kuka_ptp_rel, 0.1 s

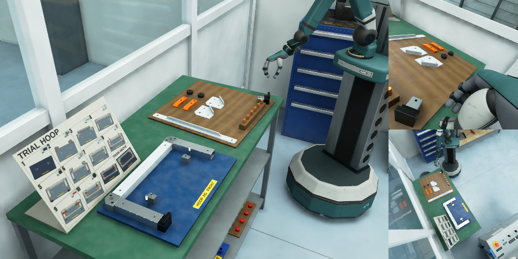R joints 25 20 134 -16 33, 510 -176 944, 28 23 -93, 63 -77 0, 18, tips 15 30 124, 21 63 125, 4 64 125. Torso joints 647. Base. Camera 1791 1048 1746, -46 -70 -55, -84 55 1

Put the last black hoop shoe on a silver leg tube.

PTP_REL {A1 -1.83, A2 1.81, A3 -1.95, A4 0.20, A5 -0.18}
GRIP(17.8)
